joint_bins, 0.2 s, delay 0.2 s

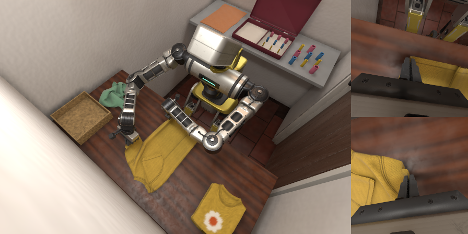R joints 56 32 -53 89 51 -96 42, 536 -188 870, 23 -2 -97, -1 -100 2, 3. L joints 77 -3 -97 98 -87 80 -80, 232 -108 847, -30 -4 -95, 0 100 -5, 3. Torso joints 387. Base. Camera 695 233 1811, -41 -30 -86, -63 78 3

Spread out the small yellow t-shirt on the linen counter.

137 116 125 129 125 117 137 0 129 136 131 138 126 124 128 0 128 128 128 128
